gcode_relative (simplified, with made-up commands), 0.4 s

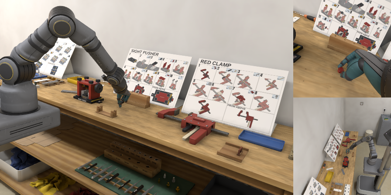R 479 -162 27, 5 40 -92, 98 -19 -2, 0, tips -3 31 101, 15 46 104, 6 38 53. Base. Camera -444 -924 422, 80 53 -28, 57 -82 7

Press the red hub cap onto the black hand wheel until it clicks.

G91 G1 X-0.2 Y-1.1 Z-9.0 A0.1 B0.0 C0.3 S0.0
M100 (thumb) 3.9 1.9 -0.8
M100 (index) 0.8 -3.4 -1.5
